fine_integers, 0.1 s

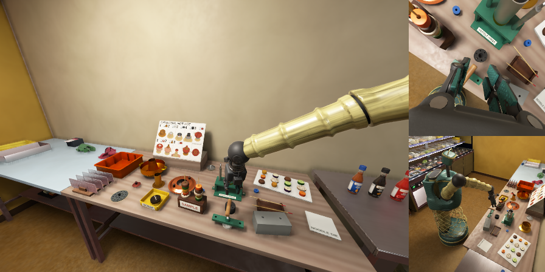R 666 -183 1005, 30 -2 -95, -1 -100 2, 39. Base. Camera 143 -8 1450, 94 -8 -32, -8 -100 0
66643,-18281,100460,30868,-96,4695,3945,0,0,0

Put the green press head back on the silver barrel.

63399,-16443,98137,30284,-3418,4979,3945,1,1,1
